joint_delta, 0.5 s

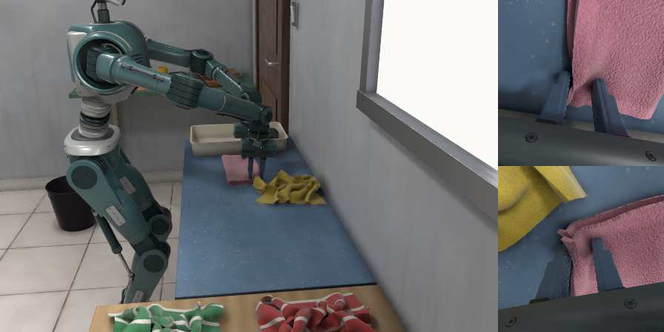R joints 79 41 -104 78 -91 71 -54, 496 -258 816, -9 0 -100, -100 -3 9, 24. L joints 78 -8 -106 49 94 -73 -31, 493 -67 816, -7 -1 -100, -100 -3 7, 25. Torso joints 417. Base. Camera 316 -1718 1428, 10 93 -37, 99 -11 -2

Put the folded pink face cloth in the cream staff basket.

R507513479531496484519483 L501509495533492505526483 T499 B500500500
